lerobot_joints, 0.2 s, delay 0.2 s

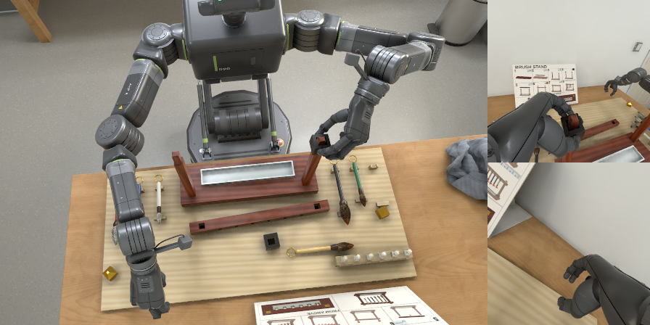R joints 104 23 -66 42 61 -70 17, 782 -253 102, 0 0 -100, 100 0 0, 34, tips 15 22 125, 24 71 125, 7 71 125, -10 40 65, -21 39 59. L joints 115 66 -62 115 96 -65 69, 501 173 290, 7 -68 -73, -100 -1 -9, 34, tips 16 -20 124, 24 -70 125, 6 -70 125, -10 -43 57, -21 -39 53. Torso joints 131. Base. Camera 888 -45 1090, -41 3 -91, 11 99 -2
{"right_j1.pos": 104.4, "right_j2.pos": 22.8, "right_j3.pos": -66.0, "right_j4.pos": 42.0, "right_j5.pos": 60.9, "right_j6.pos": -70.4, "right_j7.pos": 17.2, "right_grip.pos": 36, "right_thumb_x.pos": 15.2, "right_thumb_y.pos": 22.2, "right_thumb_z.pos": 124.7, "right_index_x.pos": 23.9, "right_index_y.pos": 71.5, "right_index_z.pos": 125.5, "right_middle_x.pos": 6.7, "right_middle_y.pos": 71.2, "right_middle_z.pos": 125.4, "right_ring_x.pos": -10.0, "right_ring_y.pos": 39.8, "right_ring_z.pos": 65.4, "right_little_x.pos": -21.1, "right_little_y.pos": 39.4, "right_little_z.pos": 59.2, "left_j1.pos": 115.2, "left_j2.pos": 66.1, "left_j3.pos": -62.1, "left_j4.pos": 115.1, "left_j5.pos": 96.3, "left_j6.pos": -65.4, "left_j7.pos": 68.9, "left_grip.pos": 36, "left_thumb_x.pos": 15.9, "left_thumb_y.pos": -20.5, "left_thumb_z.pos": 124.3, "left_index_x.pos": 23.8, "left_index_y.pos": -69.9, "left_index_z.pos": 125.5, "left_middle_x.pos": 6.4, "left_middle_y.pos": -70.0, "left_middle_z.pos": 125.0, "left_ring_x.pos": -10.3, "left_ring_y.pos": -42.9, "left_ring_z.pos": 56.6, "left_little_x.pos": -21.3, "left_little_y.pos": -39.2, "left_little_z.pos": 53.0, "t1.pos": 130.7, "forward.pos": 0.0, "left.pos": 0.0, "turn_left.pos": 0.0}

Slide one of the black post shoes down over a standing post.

{"right_j1.pos": 104.4, "right_j2.pos": 22.9, "right_j3.pos": -66.0, "right_j4.pos": 42.2, "right_j5.pos": 60.9, "right_j6.pos": -70.4, "right_j7.pos": 17.3, "right_grip.pos": 36, "right_thumb_x.pos": 15.2, "right_thumb_y.pos": 22.3, "right_thumb_z.pos": 124.7, "right_index_x.pos": 23.9, "right_index_y.pos": 71.5, "right_index_z.pos": 125.5, "right_middle_x.pos": 6.6, "right_middle_y.pos": 70.6, "right_middle_z.pos": 125.4, "right_ring_x.pos": -10.0, "right_ring_y.pos": 39.8, "right_ring_z.pos": 65.6, "right_little_x.pos": -21.5, "right_little_y.pos": 39.7, "right_little_z.pos": 58.6, "left_j1.pos": 117.4, "left_j2.pos": 62.5, "left_j3.pos": -63.0, "left_j4.pos": 112.0, "left_j5.pos": 97.0, "left_j6.pos": -71.8, "left_j7.pos": 68.5, "left_grip.pos": 20, "left_thumb_x.pos": 18.1, "left_thumb_y.pos": -43.4, "left_thumb_z.pos": 118.3, "left_index_x.pos": 22.8, "left_index_y.pos": -57.5, "left_index_z.pos": 122.6, "left_middle_x.pos": 6.1, "left_middle_y.pos": -59.7, "left_middle_z.pos": 121.8, "left_ring_x.pos": -10.7, "left_ring_y.pos": -42.4, "left_ring_z.pos": 56.0, "left_little_x.pos": -20.7, "left_little_y.pos": -39.0, "left_little_z.pos": 53.1, "t1.pos": 130.7, "forward.pos": 0.1, "left.pos": -0.1, "turn_left.pos": 0.0}
